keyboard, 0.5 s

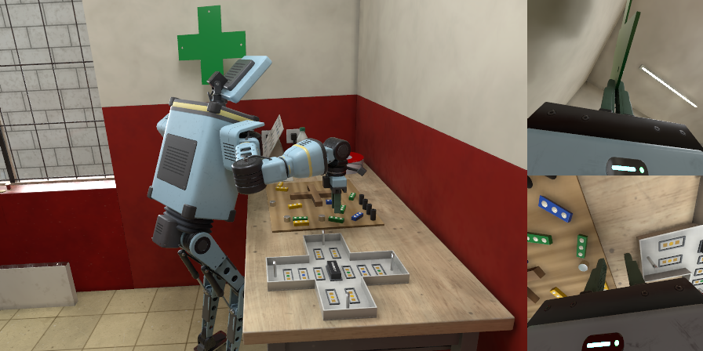R 226 535 1215, 0 100 -1, 2 -1 -100, 33. L -250 158 2079, 3 -100 7, -32 -8 -94, 4. Base. Camera 635, -1 32 95, 100 5 0

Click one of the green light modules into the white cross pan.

R> d14 f26 w70 e25 L> x4
